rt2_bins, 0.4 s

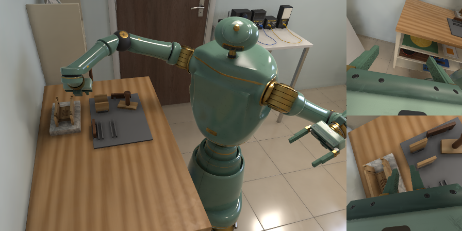R 517 -493 1007, -43 -43 -79, -71 71 0, 26. L 254 409 1063, 76 -44 -48, -51 -86 -2, 110. Base. Camera 1095 467 1728, -63 -47 -62, -64 77 6

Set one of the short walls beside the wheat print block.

0 128 128 128 128 128 128 194 128 128 128 128 128 128 0 156 201 104
